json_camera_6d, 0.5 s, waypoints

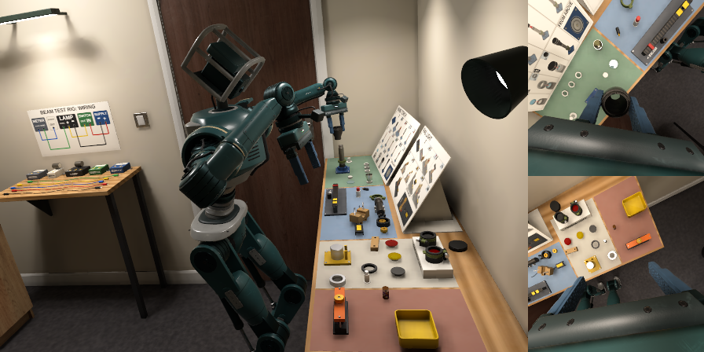R 119 -13 1056, 39 90 21, -37 36 -86, 110. L 339 -213 1874, 18 97 17, -95 22 -22, 45. Base. Camera 723, -14 -93 -34
{"right": {"position": [0.119, -0.013, 1.056], "rotation": [0.844, -0.257, -0.470, -0.368, 0.359, -0.857], "gripper": 0.110}, "left": {"position": [0.339, -0.213, 1.874], "rotation": [0.249, 0.118, -0.961, -0.951, 0.218, -0.220], "gripper": 0.045}, "base": [0.000, 0.000, 0.000]}

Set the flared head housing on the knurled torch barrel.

{"right": {"position": [0.119, -0.012, 1.056], "rotation": [0.844, -0.258, -0.471, -0.368, 0.361, -0.857], "gripper": 0.110}, "left": {"position": [0.339, -0.213, 1.873], "rotation": [0.244, 0.122, -0.962, -0.953, 0.216, -0.214], "gripper": 0.037}, "base": [-0.003, 0.005, 0.069]}
